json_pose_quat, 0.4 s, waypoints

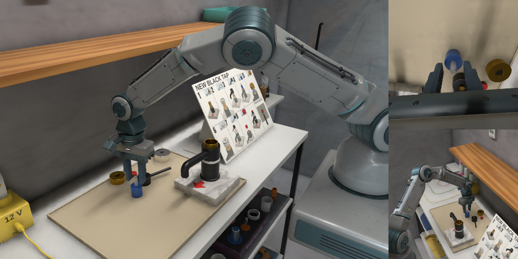R 601 271 872, 0 0 -100, 98 21 0, 34. Base. Camera 38 789 1378, 52 -74 -43, -82 -57 0
{"arm": {"position": [0.601, 0.271, 0.872], "rotation": [0.002, 0.627, 0.779, -0.001], "gripper": 0.034}, "base": [0.000, 0.000, 0.000]}

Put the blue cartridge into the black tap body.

{"arm": {"position": [0.601, 0.270, 0.859], "rotation": [0.002, 0.627, 0.779, 0.001]}, "base": [0.000, 0.000, -0.001]}
